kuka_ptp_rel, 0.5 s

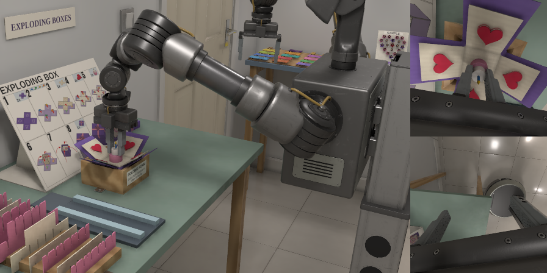R joints 159 45 -132 118 -82 45 -140, 392 -362 273, 0 0 -100, -95 -32 0, 110. L joints 119 17 -128 86 -64 30 -114, 591 204 91, 0 0 -100, -100 0 0, 23. Torso joints 639. Base. Camera -158 1318 653, 37 -86 -36, -91 -42 5

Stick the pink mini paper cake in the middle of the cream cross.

R: PTP_REL {A1 0.12, A2 0.08, A3 0.01, A4 0.10, A5 -0.04, A6 0.03, A7 0.02}
L: PTP_REL {A1 -1.16, A2 0.23, A3 0.15, A4 0.63, A5 0.73, A6 -1.57, A7 0.66}
L: GRIP(19.8)
